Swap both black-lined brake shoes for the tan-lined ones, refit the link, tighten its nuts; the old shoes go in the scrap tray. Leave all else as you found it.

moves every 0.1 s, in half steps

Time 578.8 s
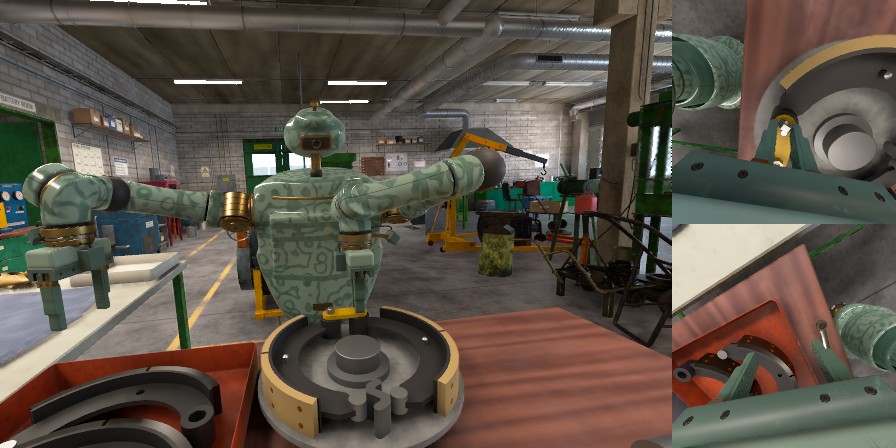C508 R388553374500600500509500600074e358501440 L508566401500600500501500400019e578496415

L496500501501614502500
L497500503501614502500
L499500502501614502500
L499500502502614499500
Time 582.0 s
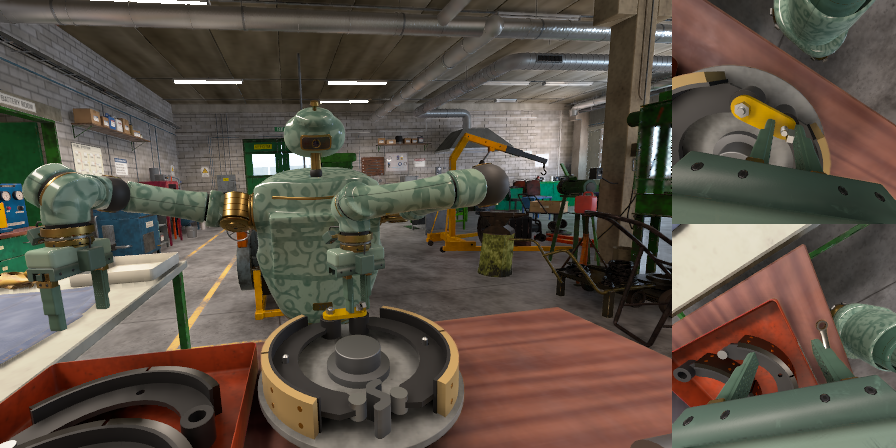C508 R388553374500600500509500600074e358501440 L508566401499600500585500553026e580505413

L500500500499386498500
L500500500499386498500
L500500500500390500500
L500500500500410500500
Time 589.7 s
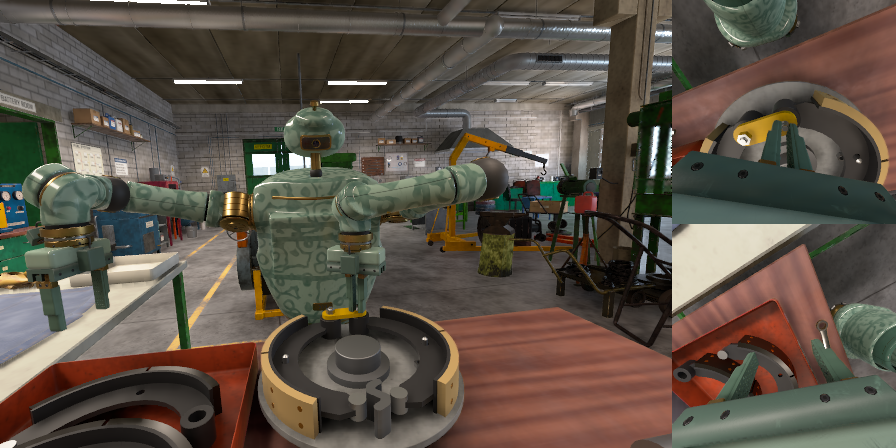C508 R388553374500600500509500600074e358501440 L507566399498600498591501459009e580501414

hold
L503500503502496499511
hold
hold
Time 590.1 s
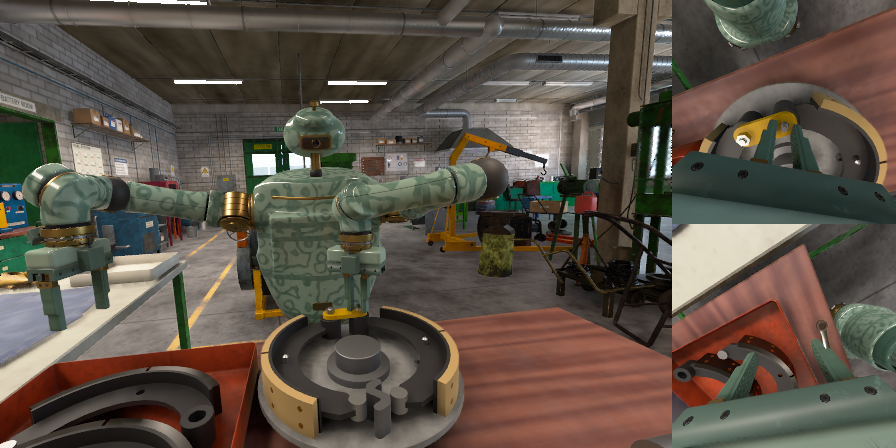C508 R388553374500600500509500600074e358501440 L508566400498600498592501460020e580501414

L500498500
L500492500502500499500
L499478502503500497500
L506470492503510497497
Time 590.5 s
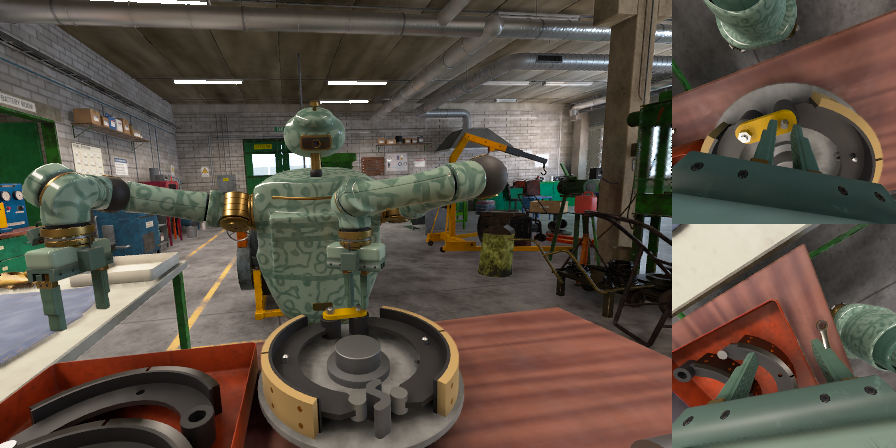C508 R388553374500600500509500600074e358501440 L508563400499600500591501459020e579500414

L518468474503530497500
L536478455504554499494
L549492435502576499500
L557504425501590502496
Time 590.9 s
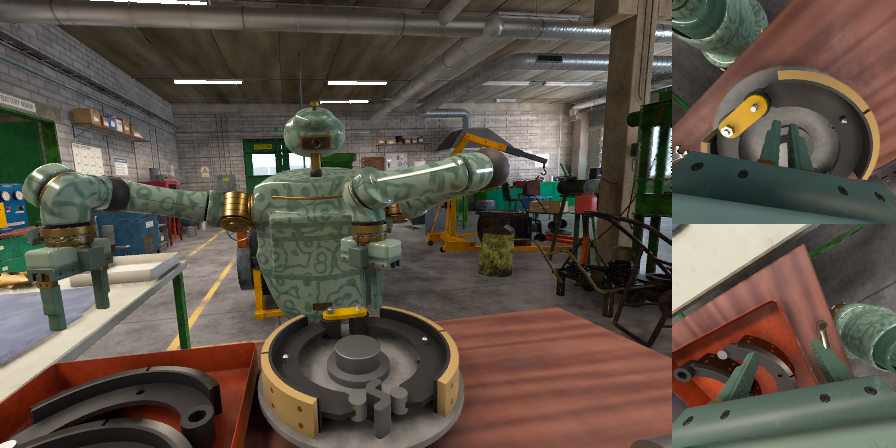C508 R388553374500600500509500600074e358501440 L516560388501600502565501424004e581496416

L557504420501594502500
L555512425500590500495
L550524433500584500500
L537538451500562500500
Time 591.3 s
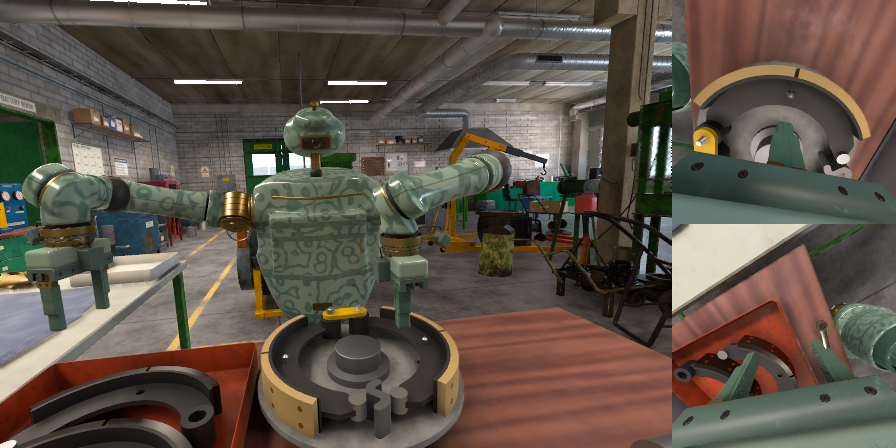C508 R388553374500600500509500600074e358501440 L526564373500600502508502400000e583497417

L519552476498530501500
L505552495
L501540502
L501522502500500500500
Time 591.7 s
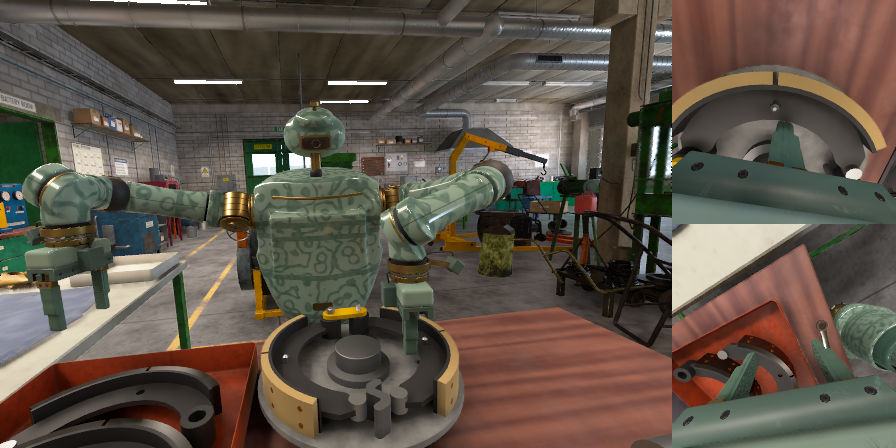C508 R388553374500600500509500600074e358501440 L528573371500600501500501400000e583503415

L501508502
hold
hold
hold
L499506498498502501500
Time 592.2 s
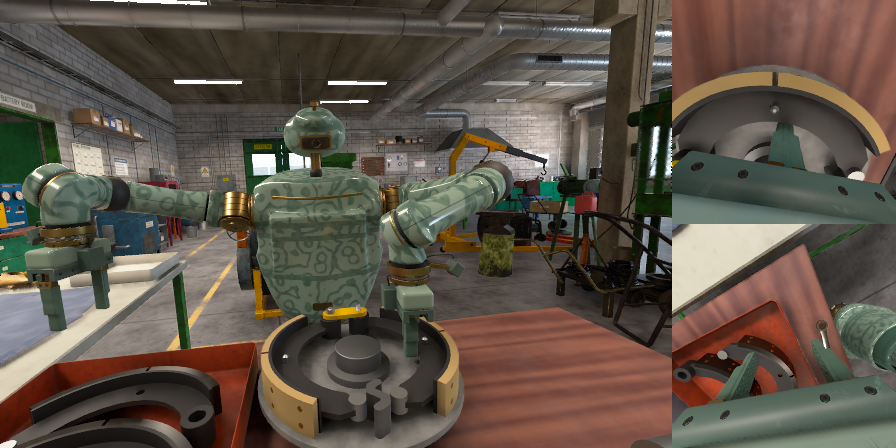C508 R388553374500600500509500600074e358501440 L528574371500600501500501400000e583503415

L501512496
L501514498498502499500
L502510499
L500508500
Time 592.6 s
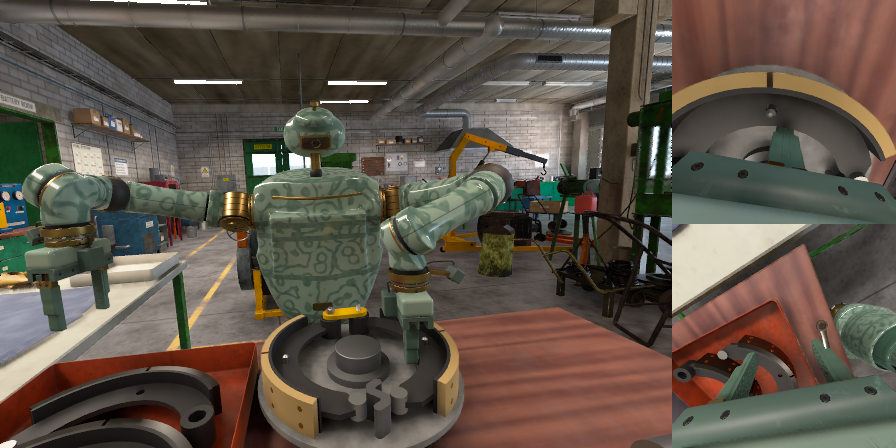C508 R388553374500600500509500600074e358501440 L528577370501600500499500400000e583505415

L498506501
L494504502
L490504503
L486504502
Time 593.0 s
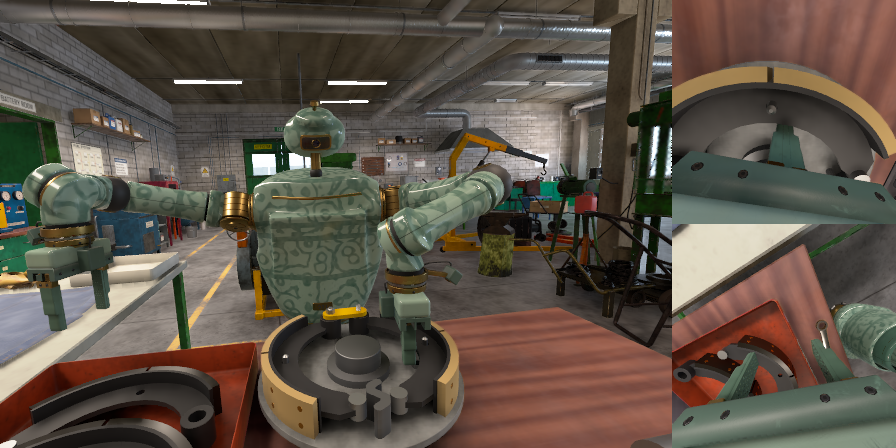C508 R388553374500600500509500600074e358501440 L526577370501600499499499400000e582505414

L484504500
L484504500
L484504502
L486502502
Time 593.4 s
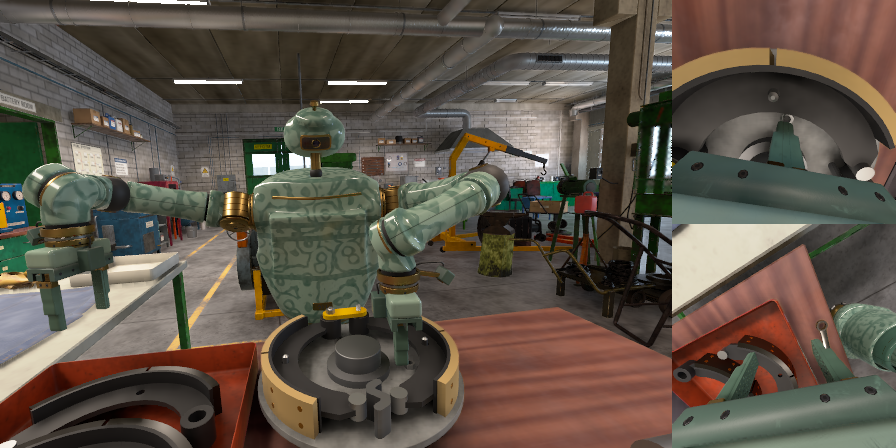C508 R388553374500600500509500600074e358501440 L523577370501600500499500400000e580505413

L488500503501502502510
L494492502501504502507
L501486502500508500518
L509484502500516500500
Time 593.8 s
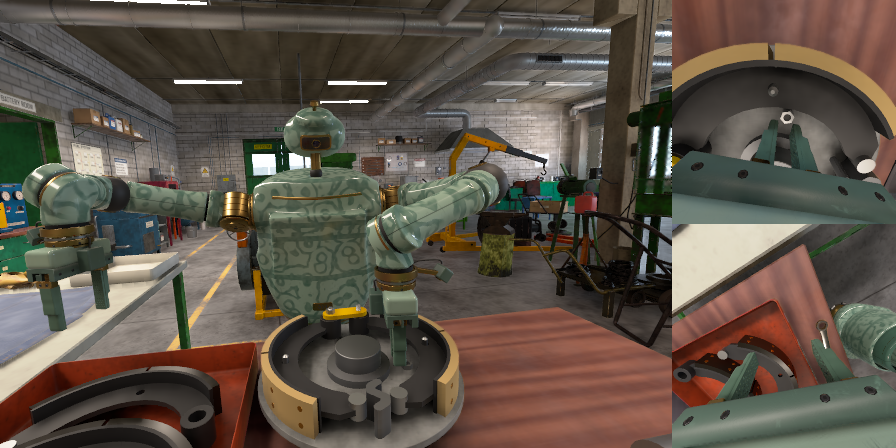C508 R388553374500600500509500600074e358501440 L522575370501600500494500400018e579504413

L511488503500522500509
L511490501500522500500
L510492499500518500500
L506496500500510500500
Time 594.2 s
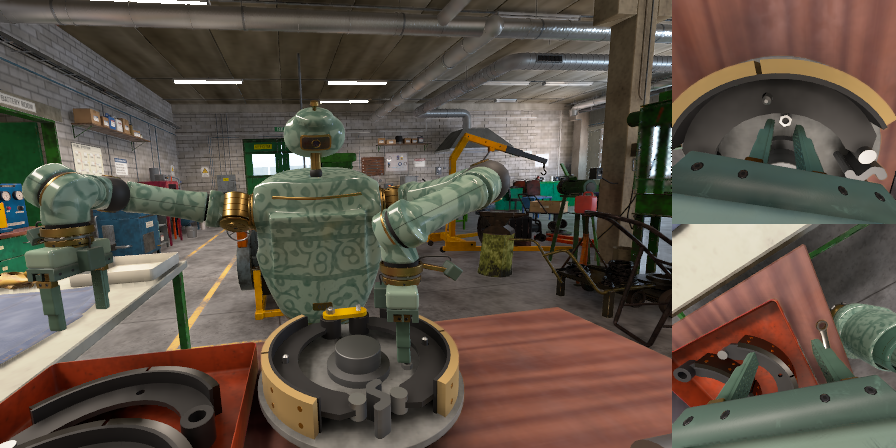C508 R388553374500600500509500600074e358501440 L525574370500600500480500402027e581503414

hold
hold
hold
L504510499501500502496
L508520498501502502500
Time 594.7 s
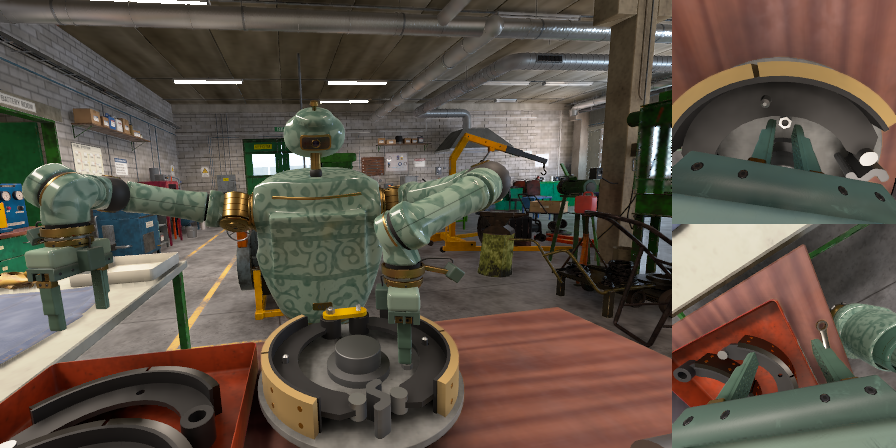C508 R388553374500600500509500600074e358501440 L525575370500600500479500402023e581503414

L506524498
L502518499
L501510502
L501504502500500500477
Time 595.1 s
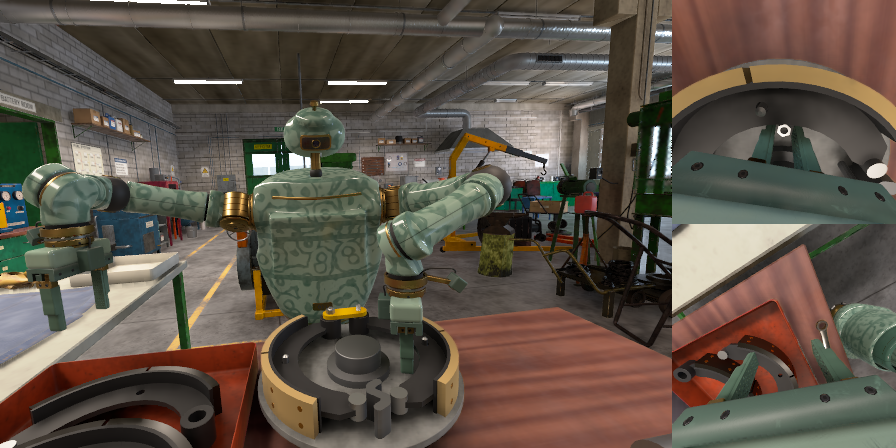C508 R388553374500600500509500600074e358501440 L526578370500600500479500402016e582506414

hold
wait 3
L500488500
L500470500
L499444502
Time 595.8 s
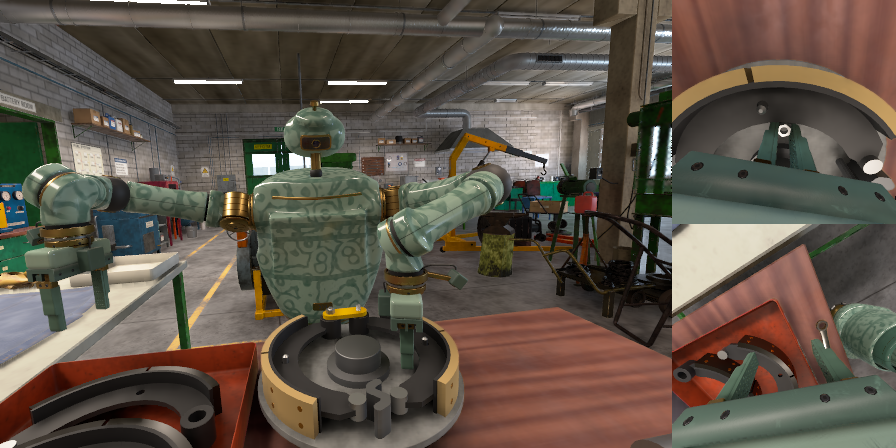C508 R388553374500600500509500600074e358501440 L526576369499600500479500402016e582504414

L497424505500496500500
L493422512500474500500
L487434522500450500500
L482462532500428500500
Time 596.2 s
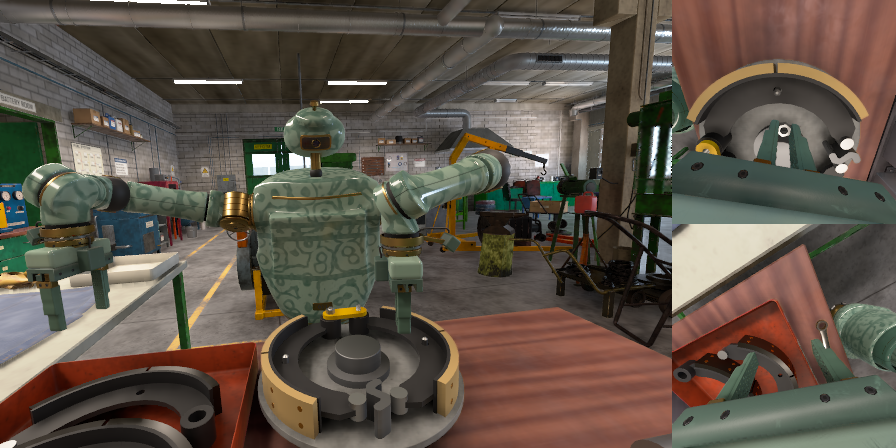C508 R388553374500600500509500600074e358501440 L524561372500600500497500400016e582496417

L477486539500416500500
L476498542500410500500
L475500540500408500500
L476500542500406500500
